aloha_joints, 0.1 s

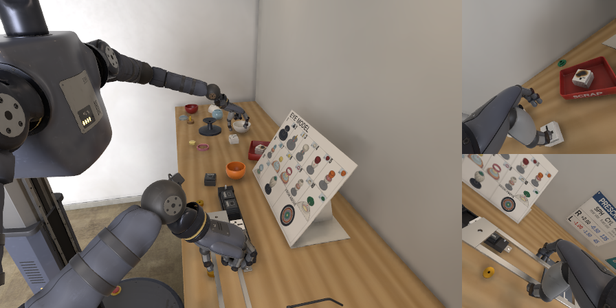R joints 5 45 -23 133 24 -80 37, 426 -222 136, 0 -1 -100, 99 13 0, 52, tips 15 13 124, 23 81 125, 7 81 126, -10 43 56, -22 42 51. L joints 14 73 -30 77 61 -32 21, 523 603 93, 8 5 -100, -96 -26 -9, 59, tips 15 -10 124, 23 -84 125, 7 -84 125, -10 -41 66, -21 -39 59. Torso joints 775. Base. Camera 416 -594 610, 5 87 -49, 100 -6 -1
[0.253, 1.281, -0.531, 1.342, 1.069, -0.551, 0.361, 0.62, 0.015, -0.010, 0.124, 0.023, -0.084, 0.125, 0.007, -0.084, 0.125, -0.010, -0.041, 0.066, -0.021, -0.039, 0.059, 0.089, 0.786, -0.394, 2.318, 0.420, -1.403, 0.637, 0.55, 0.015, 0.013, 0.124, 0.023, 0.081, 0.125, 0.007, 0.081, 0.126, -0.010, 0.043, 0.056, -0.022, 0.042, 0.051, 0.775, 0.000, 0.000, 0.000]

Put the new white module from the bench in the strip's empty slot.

[0.284, 1.270, -0.555, 1.204, 1.405, -0.571, -0.042, 0.62, 0.015, -0.010, 0.124, 0.023, -0.084, 0.125, 0.007, -0.085, 0.125, -0.010, -0.041, 0.065, -0.021, -0.039, 0.059, 0.089, 0.787, -0.394, 2.319, 0.420, -1.405, 0.638, 0.40, 0.017, 0.037, 0.119, 0.022, 0.069, 0.123, 0.006, 0.068, 0.122, -0.010, 0.043, 0.056, -0.021, 0.041, 0.051, 0.775, 0.000, 0.000, 0.000]
